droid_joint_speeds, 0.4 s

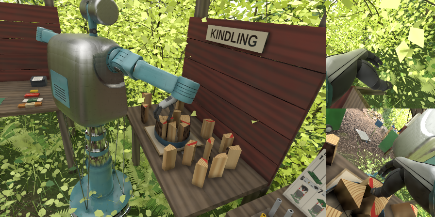R joints 44 79 -61 116 110 -94 -117, 227 -347 969, -7 3 -100, -87 49 8, 49, tips 15 15 124, 21 78 125, 4 80 125. L joints 72 104 -84 126 50 -55 67, 363 501 1034, 0 0 -100, -88 -48 0, 62, tips 15 -8 124, 21 -85 126, 4 -85 126. Torso joints 386. Base. Camera -472 -881 1487, 70 55 -46, 64 -76 8

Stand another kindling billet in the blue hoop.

[0.02, 0.02, 0.02, 0.02, 0.03, -0.02, 0.02, 0.47, 0.000, 0.000, 0.000, 0.000, 0.000, 0.000, 0.000, 0.000, 0.000, 0.00, 0.00, 0.00, 0.00, 0.00, 0.00, 0.00, 0.36, 0.000, 0.000, 0.000, 0.000, 0.000, 0.000, 0.000, 0.000, 0.000, 0.000, -0.001, 0.000, -0.002]
